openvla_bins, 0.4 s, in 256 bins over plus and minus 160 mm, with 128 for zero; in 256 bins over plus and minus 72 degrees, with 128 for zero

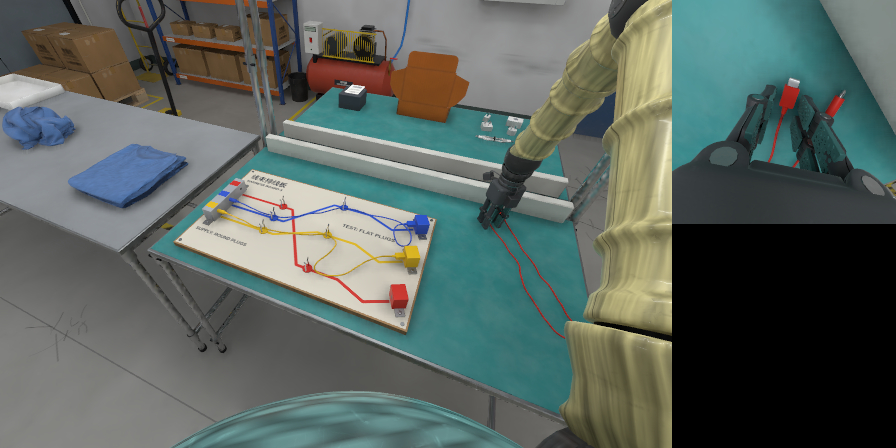R 496 -14 943, 0 70 72, 99 -10 10, 30. Camera 661, 0 -70 -71

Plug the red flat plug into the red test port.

128 128 128 128 128 128 0
